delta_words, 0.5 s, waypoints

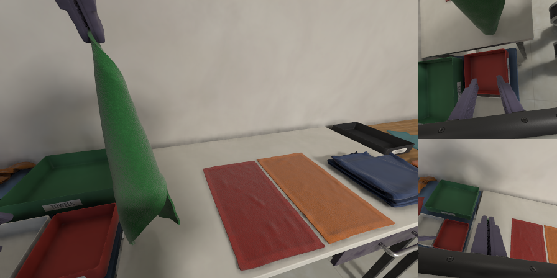R -155 -22 263, -23 71 67, 94 0 33, 3. L -369 281 173, 16 88 45, 32 38 -87, 42. Base. Head -17 29. Camera 1312, 0 48 88, 100 0 0

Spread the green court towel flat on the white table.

R left 3 down 14 away 19 tipaway 1 tipleft 1 close 3 B500500500 E501500
